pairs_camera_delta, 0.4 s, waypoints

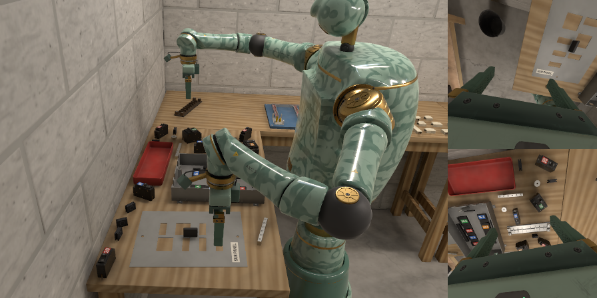R -150 -243 1577, -5 88 47, -10 -47 88, 110. L -13 183 917, -4 88 47, 0 -47 88, 110. Base. Camera 1661, 4 -88 -47

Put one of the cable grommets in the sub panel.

R: position x=-5 y=+85 z=+46 rotation rx=-0.3 ry=+0.2 rz=-0.3 | L: position x=-5 y=+85 z=+45 rotation rx=+0.1 ry=+0.0 rz=+0.0 | base forward=+0 left=+0 turn_left=+0.0
